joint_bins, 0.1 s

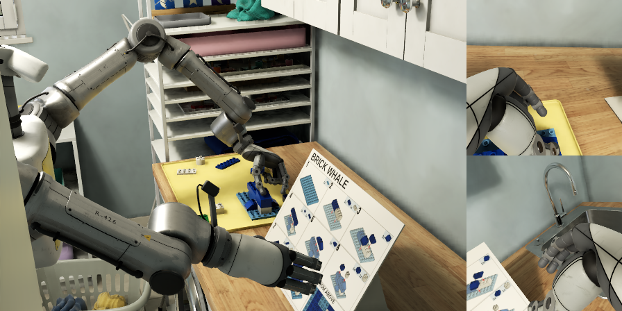R joints 23 133 -55 119 -41 -10 -129, 534 -515 245, 67 47 -57, 57 -82 0, 49, tips 13 18 134, 25 83 135, 7 84 136, -11 84 131. L joints 116 47 -142 87 -136 -14 -35, 704 139 73, -8 -66 -74, -99 -3 14, 25, tips 14 -22 134, 16 -80 135, 7 -47 80, -11 -43 71. Torso joints 699. Base. Camera 221 -1362 796, 22 90 -36, 97 -25 -4

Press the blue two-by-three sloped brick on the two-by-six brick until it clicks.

128 128 128 128 128 128 128 121 128 128 128 128 128 128 128 128 128 128 128 128 130 128 127 128 128 127 129 64 128 128 128 128 128 128 128 128 128 128 128 128 128 128 128 128
